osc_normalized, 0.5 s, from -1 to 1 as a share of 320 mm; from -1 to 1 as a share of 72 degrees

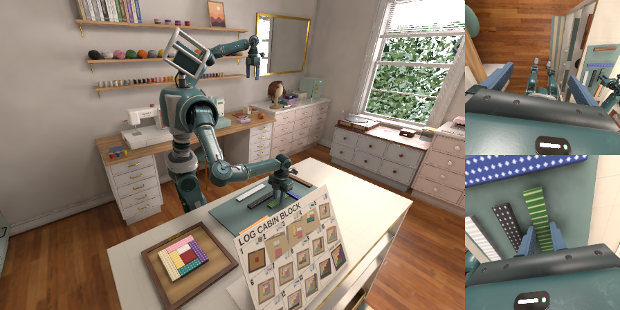R 344 -494 885, 0 0 -100, 30 -96 0, 29. L 513 117 1385, 0 0 -100, 0 -100 0, 110. Base. Camera -212 -1173 1555, 37 81 -45, 91 -41 0

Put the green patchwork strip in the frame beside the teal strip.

[-0.119, -0.052, 0.083, 0.000, 0.000, 0.000, 0.58, 0.000, 0.000, 0.000, 0.000, 0.000, 0.000, -1.00, 0.000, 0.000, 0.000]
